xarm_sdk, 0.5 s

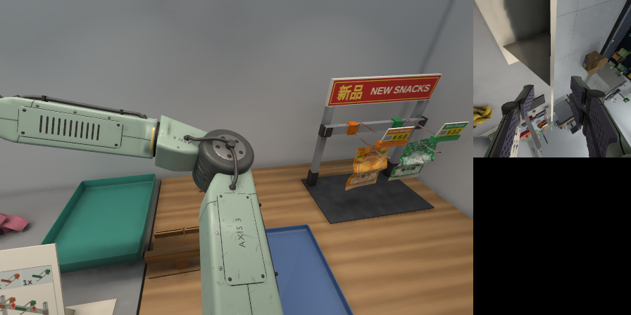R 333 533 1069, -57 46 -68, -82 -27 50, 50. Base. Head 9 33. Camera 244 13 1349, 83 12 -55, 15 -99 0
arm.set_servo_cartesian([333.0, 533.3, 1069.1, 143.5, 32.1, -93.6])
arm.set_gripper_position(354)
base.move(0.0, 0.0, 0.0)
head.move(8.6, 33.3)

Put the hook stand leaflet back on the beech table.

arm.set_servo_cartesian([310.9, 552.0, 1043.1, 143.5, 32.1, -93.5])
head.move(8.7, 33.2)
